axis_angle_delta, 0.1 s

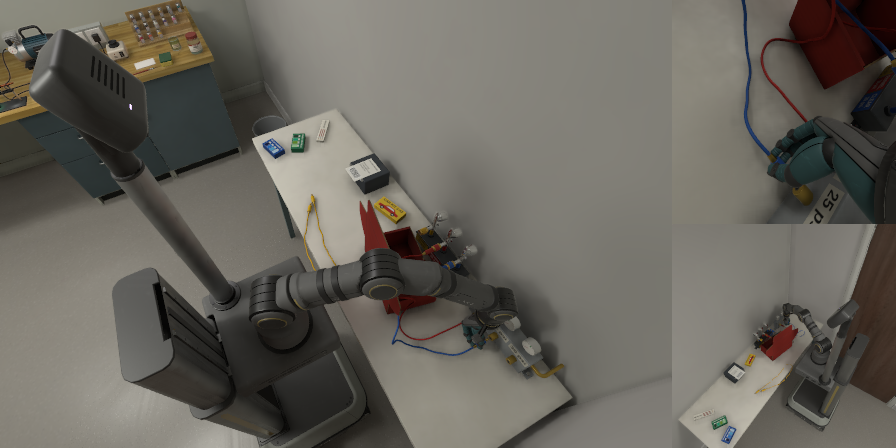R 514 -259 45, 1 -58 -81, -4 81 -58, 7, tips 13 28 104, 21 47 105, 6 49 106. Base. Camera 86 -365 1042, 22 54 -82, 89 -45 -6

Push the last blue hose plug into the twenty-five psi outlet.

position: 0.8 0.0 0.0; rotation: -0.90 -0.38 -0.22 0.1; gripper: 0.0; thumb: 0.2 1.6 -0.6; index: -0.2 -0.8 -0.3; middle: 0.0 -0.9 -0.4
